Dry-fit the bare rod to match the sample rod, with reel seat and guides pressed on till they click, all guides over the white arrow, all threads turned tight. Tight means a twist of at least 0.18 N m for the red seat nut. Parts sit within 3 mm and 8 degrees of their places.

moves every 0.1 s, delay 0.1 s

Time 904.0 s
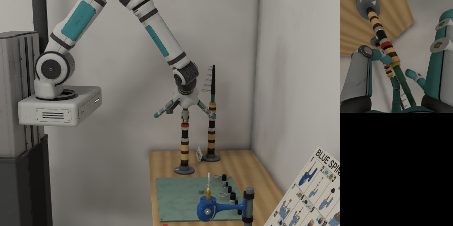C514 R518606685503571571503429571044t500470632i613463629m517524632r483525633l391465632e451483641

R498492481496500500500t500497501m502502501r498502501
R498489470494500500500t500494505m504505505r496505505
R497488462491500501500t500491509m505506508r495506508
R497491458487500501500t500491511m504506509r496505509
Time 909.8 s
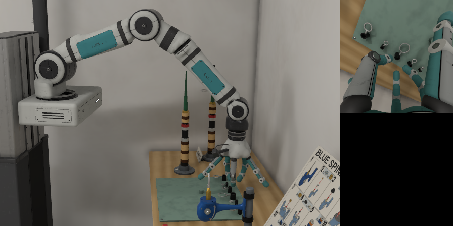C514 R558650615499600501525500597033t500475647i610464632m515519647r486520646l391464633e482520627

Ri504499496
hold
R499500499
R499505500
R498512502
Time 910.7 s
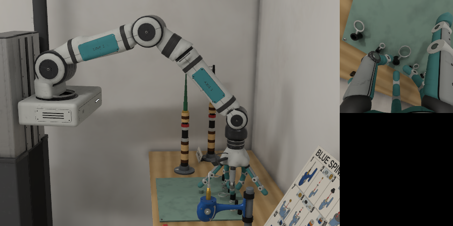C514 R558659616499600501524500597033t500475647i610465632m514520647r485520646l391464633e485526628

R499508500t500510500m497495500r506492500
Rt500505500m496495500r503496500
Rt500504500m497496500r503496500
R499498499t500503498m498498498r501498498l497499497
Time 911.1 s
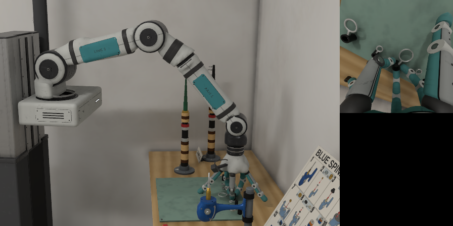C514 R558663616499600501524500597017t500484647i610465632m510514647r490514647l391464633e486529628

R499492499t500506497i499500500m497496497r503496497l500500499
R499485499t500504497i498501502m499498497r502497497l502501502
R499480500i498501502m499498499l502501502
R498477500i499500501r501498499
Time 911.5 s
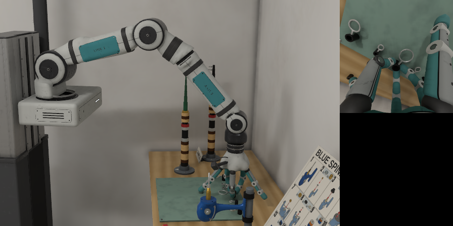C514 R558660616500600500524500597016t500484647i607466635m509513646r491513646l393465635e485526628

R499466499l501500500
R499456499
R499450499
R499448500m498497498r502497498l504501503
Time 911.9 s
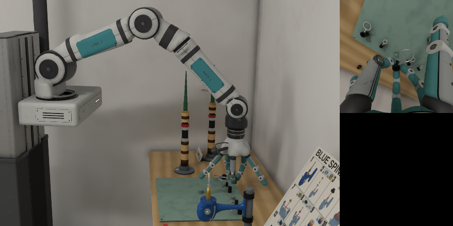C514 R557646616500600500524500597016t500485646i606466635m509513647r490514647l395466636e481517628

R500447500i499500501r502496498l506502504
R499447499t500505498i498501502m498496498r503496498l506502504
R499447499i497501502l505502503
R499447499m498497498l505502503
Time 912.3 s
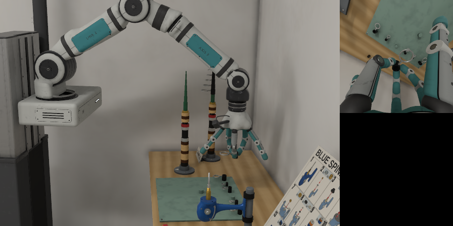C514 R558623616500600500524500597016t500484646i605466636m509513646r490513646l400467639e473504630

R499447500i499500501r502496498l505502503
R499447500
R500447499
R500447499
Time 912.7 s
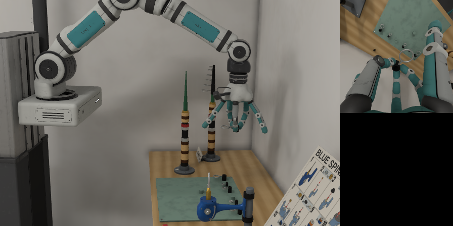C514 R557599616500600500524500597015t500485646i600467640m509513646r490513646l405469642e465495631

R499447499
R499447499
R499447499
R498449501
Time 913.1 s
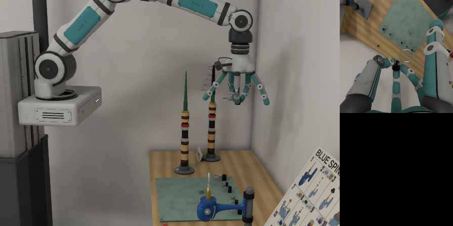C514 R558576616500600500524500597015t500485646i601467639m509513646r490513646l406470643e459490632

R492455510
R486463522
R479479534t500503498m499498499r502497498l499500500
R474494541i502499498l497499498
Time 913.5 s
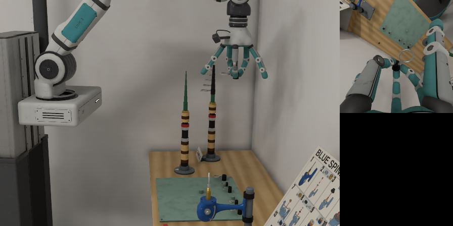C514 R555556621500600500524500597015t500485646i601467639m509513646r490513646l406470643e454485634

R473500544500500500500i503499498l496499498
R472501544t500504498
R472501544t500505498r502496498l499500499
R473500544t500506497i502500499m499497499l502500501
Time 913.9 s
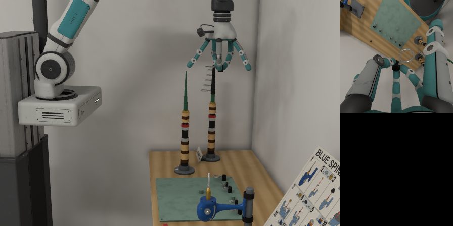C514 R543555641500600500525500597016t500484646i602467639m509513646r490513646l402468641e442478641

R473500544l503501502
R472500544i499500500l503501502
R472500544t500504498l502500501
R472500543500501500500i499500501l499500499
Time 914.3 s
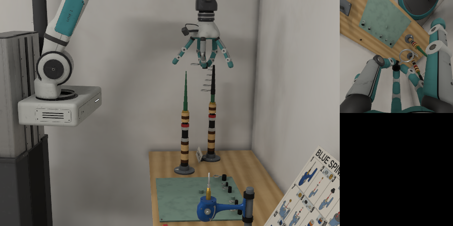C514 R532555661500600500525500597016t500485646i603467638m510513647r490513646l405469642e432474646

R473500542i496501502
R475501539t500505498i496501502l499500500
R482506528i498501501l501500501
R489510516i496502502m498497498
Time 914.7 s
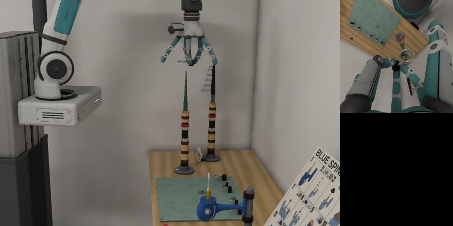C514 R520556680501600499526501597016t500485646i598468640m510513647r490513646l404469642e426472649

R495507506t500504498m498498499
Ri498501501m499498499r502497498l499500499
R499499499i502499499l497499498
hold
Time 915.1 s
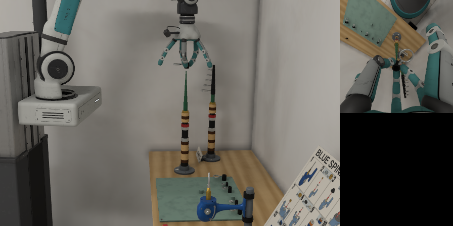C514 R518559685500600499525500597016t500485647i595469642m509513647r490513646l405469642e425472650

R498500499t500503498i503499498m499498499l497499498
R498510499i503499498r501497499l497499498
R498522499501499500500l497499498
R498533499i502499499
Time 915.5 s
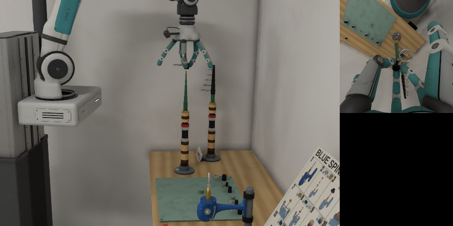C514 R518561685500600500525500597016t500484646i599468640m510513647r490513646l401468640e426472650

R499539499
R498539499500499500500
R498534499
R498525499
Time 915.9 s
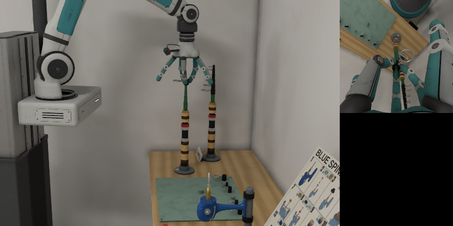C514 R518578685499600500524500597016t500484646i601467639m509513647r490513646l400468639e431473652

R498518499500500499500
R498511499500500495500
R497507499499500490500
R496503499499500486500
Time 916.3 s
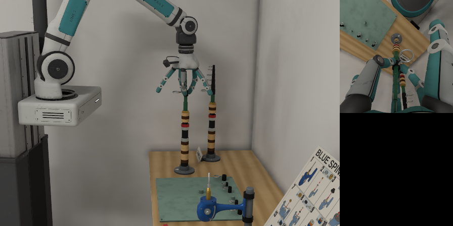C514 R517587685502600500524499597016t500484646i601467639m509513647r490513646l400467639e433474653

R496501499498500483500
R496502499498500481500
R497503499498500481500
R497503499498500482500
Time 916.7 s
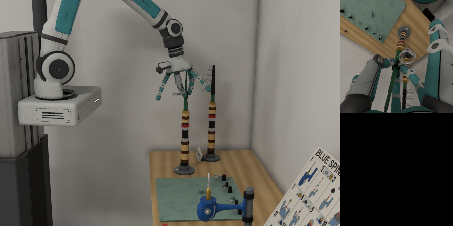C514 R517589685527596497523496597016t500485646i601467639m509513647r490514647l400467639e423471651

R497504500499500483500
R498506499499500486500
R498508499499500490500
R498506500500500494500i501500499m499499500r503497498l499500499
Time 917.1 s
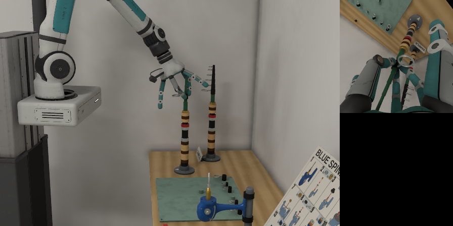C514 R517590685550587495522493597016t500485646i601467639m509513646r489514647l400467639e418470650

hold
hold
Rm499498499r505496497
Rt499511494m495493495r509490493
